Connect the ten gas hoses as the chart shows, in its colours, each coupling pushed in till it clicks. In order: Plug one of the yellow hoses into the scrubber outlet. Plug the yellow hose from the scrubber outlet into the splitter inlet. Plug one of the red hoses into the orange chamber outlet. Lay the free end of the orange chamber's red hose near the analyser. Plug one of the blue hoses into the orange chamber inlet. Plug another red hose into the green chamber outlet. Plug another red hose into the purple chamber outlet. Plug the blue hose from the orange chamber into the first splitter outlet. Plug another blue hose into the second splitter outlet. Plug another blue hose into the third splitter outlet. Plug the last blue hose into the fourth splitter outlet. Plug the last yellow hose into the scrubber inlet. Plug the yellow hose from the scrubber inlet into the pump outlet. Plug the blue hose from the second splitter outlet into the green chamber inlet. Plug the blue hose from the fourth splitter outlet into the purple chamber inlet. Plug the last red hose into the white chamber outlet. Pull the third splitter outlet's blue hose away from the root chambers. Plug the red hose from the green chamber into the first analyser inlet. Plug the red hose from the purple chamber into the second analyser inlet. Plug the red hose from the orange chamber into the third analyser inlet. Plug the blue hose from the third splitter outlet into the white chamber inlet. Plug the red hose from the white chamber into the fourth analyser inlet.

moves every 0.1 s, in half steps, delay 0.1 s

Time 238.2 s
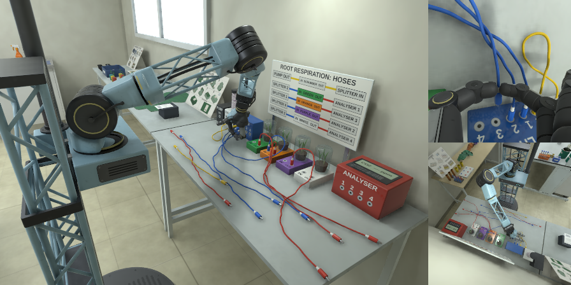C525 R530656591485594530447466578002t500485658i530617664m500509660r470616664e526529474

R509496504
R510496502
R510496502
R512496503
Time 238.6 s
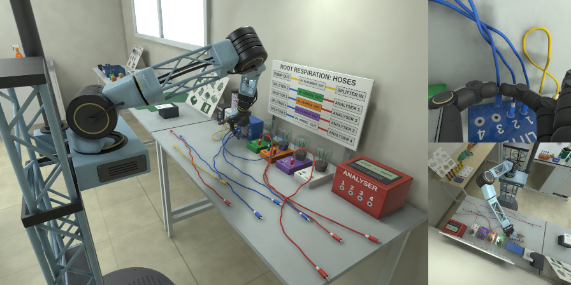C525 R532655592485594530447466578002t500485658i530617664m500509660r470616664e526529474

R511496505
R509496504
R509496504
R509496504
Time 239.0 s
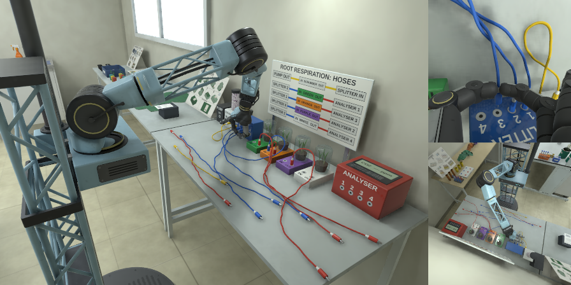C525 R534655593484594530447466578002t500485658i530617664m500509660r470616664e526530475

R509496504
R509496504
R509500506
R508504507
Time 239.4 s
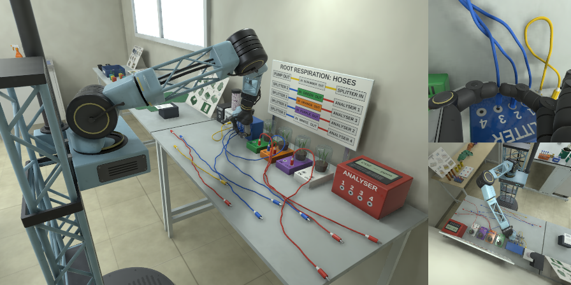C525 R536654594484594530447466578002t500485658i530617664m500509660r470616664e527531475

R506506507
R506506507
R505506504
R505504504
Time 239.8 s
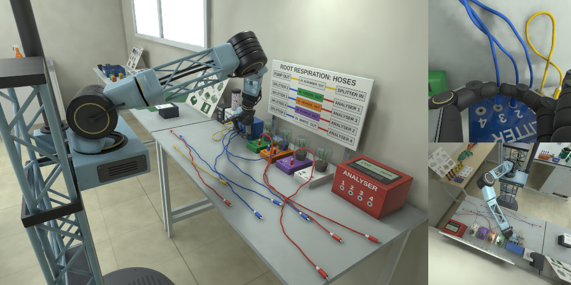C525 R538655595484594530447466578002t500485658i530617664m500509660r470616664e527533477

R503504503
R503504503
R503504503
R505504504
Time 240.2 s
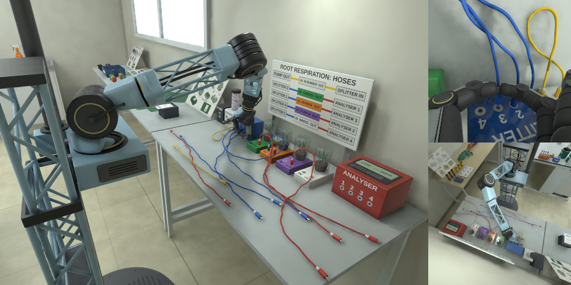C525 R538656596484594530447466578002t500485658i530617664m500509660r470616664e527534477

R504504506r500499501
R500498500i500502498
hold
Rr500499501
